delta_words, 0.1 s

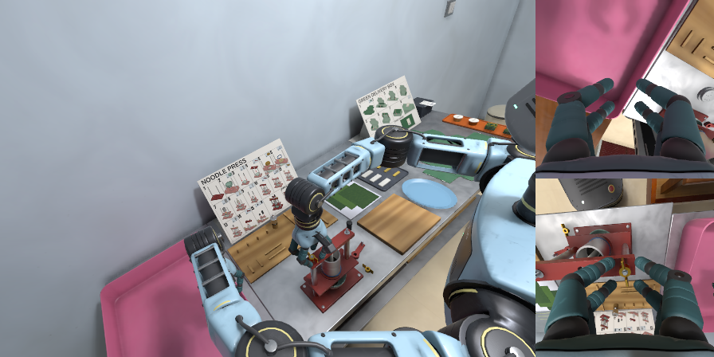R 16 604 419, 0 100 0, -86 0 -51, 25, tips 18 -20 131, 19 21 131, -19 21 131, -19 -20 131. L -226 657 358, 0 100 0, 50 0 87, 28, tips 18 22 131, 19 -22 131, -19 -23 131, -19 23 131. Base. Camera 832, -11 61 79, 98 17 0

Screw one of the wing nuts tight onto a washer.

R near 1 tipaway 0 close 7t500504500i500496500m500496500r500503500 L right 0 open 1t500500500i500500500m500500500r500500500 B500500500
